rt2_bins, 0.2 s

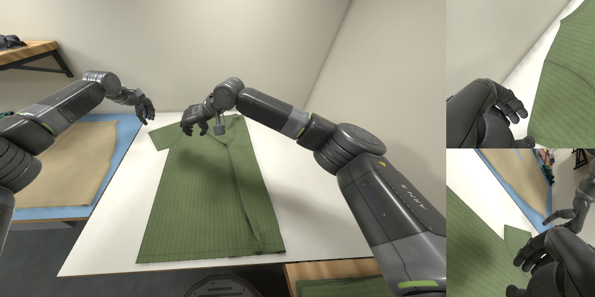R 607 73 120, 34 5 -94, 8 99 8, 27, tips 15 26 124, 21 68 126, 4 68 125, -12 68 122, -28 69 110. L 734 295 99, 1 3 -100, -96 29 0, 25, tips 15 -27 124, 21 -67 126, 4 -67 125, -13 -68 122, -28 -70 109. Base. Head -3 35. Camera 162 -3 472, 71 -4 -70, -5 -100 1

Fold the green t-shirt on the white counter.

0 105 133 130 128 140 146 184 128 128 128 128 128 128 128 128 128 128 128 128 128 128 128 130 129 127 129 128 129 188 128 128 128 128 128 128 128 128 128 128 128 128 128 128 128 128 128 128 128 128
